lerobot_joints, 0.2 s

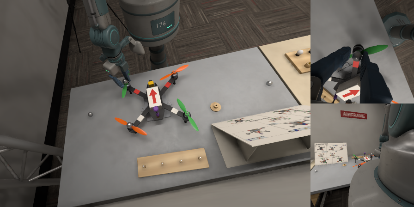R joints 44 46 118 2 15 -71, 365 -324 116, 1 0 -100, -43 90 -1, 31. Torso joints 338. Base. Camera 846 -328 684, -45 10 -89, 45 89 -12
{"j1.pos": 44.3, "j2.pos": 46.4, "j3.pos": 117.9, "j4.pos": 1.7, "j5.pos": 15.0, "j6.pos": -71.2, "grip.pos": 35, "t1.pos": 338.5, "forward.pos": 0.0, "left.pos": 0.0, "turn_left.pos": 0.0}

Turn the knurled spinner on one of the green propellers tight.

{"j1.pos": 45.0, "j2.pos": 46.5, "j3.pos": 117.5, "j4.pos": 0.5, "j5.pos": 15.6, "j6.pos": -100.2, "grip.pos": 35, "t1.pos": 338.5, "forward.pos": 0.0, "left.pos": 0.0, "turn_left.pos": 0.0}
